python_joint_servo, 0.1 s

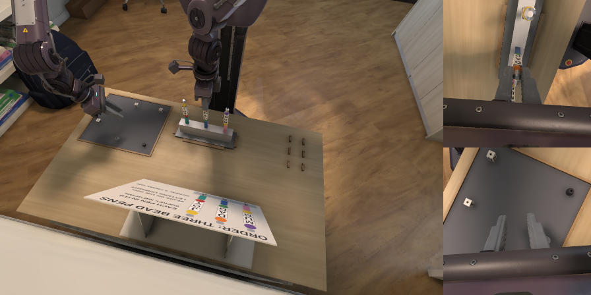R joints 80 66 -111 90 -64 26 173, 381 -311 153, -25 43 -87, 86 50 0, 28. L joints 124 0 -132 121 -39 11 -61, 336 13 247, 0 0 -100, -99 -10 0, 11. Torso joints 736. Base. Camera 799 142 786, -50 -7 -86, -22 97 5
right.servo_j([1.402, 1.152, -1.937, 1.571, -1.112, 0.448, 3.015])
right.gripper.move(0.028)
left.servo_j([2.171, 0.006, -2.302, 2.106, -0.683, 0.200, -1.073])
left.gripper.move(0.011)
torso.move(0.736)
base.move(0.000, 0.000, 0.000)

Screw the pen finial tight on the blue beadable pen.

right.servo_j([1.401, 1.151, -1.938, 1.569, -1.112, 0.448, 3.015])
left.servo_j([2.229, -0.043, -2.353, 2.112, -0.592, 0.221, -1.489])
left.gripper.move(0.007)
